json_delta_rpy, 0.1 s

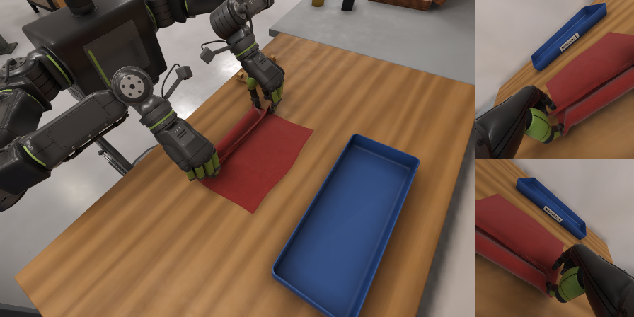R 521 -122 905, 4 0 -100, 100 0 4, 15, tips 15 26 124, 15 67 125, 6 43 74, -10 40 66, -21 39 59. L 516 118 901, 2 0 -100, -100 0 -2, 14, tips 15 -26 124, 15 -68 125, 6 -43 74, -10 -40 65, -22 -40 59. Base. Camera 802 -306 1376, -41 42 -81, 79 61 -8

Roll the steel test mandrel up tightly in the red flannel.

{"right": {"position": {"x": -2.9, "y": 1.5, "z": 11.1}, "rotation": {"roll": 0.1, "pitch": -0.9, "yaw": 0.0}}, "left": {"position": {"x": 0.9, "y": 1.2, "z": 8.5}}}
